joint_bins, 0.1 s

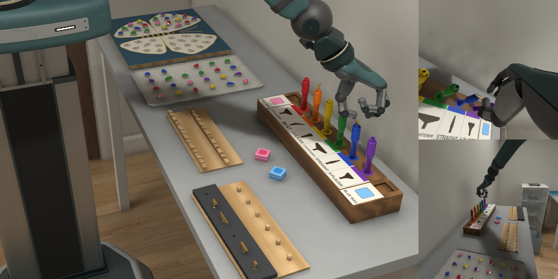R joints -60 65 69 8 -15, 419 625 142, 15 -5 -99, 32 95 0, 6, tips 17 32 107, 18 62 108, 6 43 74. Torso joints 776. Base. Camera 1246 5 747, -79 28 -55, 34 94 -1

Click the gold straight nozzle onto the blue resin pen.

128 130 126 128 128 15 128 128 128 128 128 128 128 128 128 128 128 128 128
